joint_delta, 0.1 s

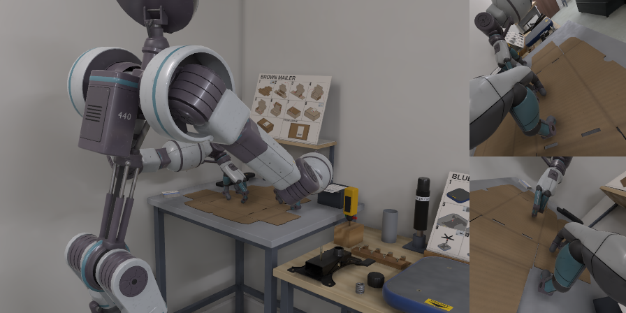R joints 66 4 -46 50 75 -64 -63, 805 129 12, 2 14 -99, 12 98 14, 32, tips 24 21 137, 24 94 139, 8 54 93. L joints 47 38 -24 74 80 -81 -80, 714 340 13, 10 0 -100, -10 100 -1, 38, tips 22 -18 143, 22 -98 144, 8 -55 93. Torso joints 530. Base. Camera -732 -1121 637, 69 70 -21, 71 -70 0

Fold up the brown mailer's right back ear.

R509487500482497505496499t500501501m500500500 L502494495484495504489502t501501501i499498502m500500500 T498 B500500500
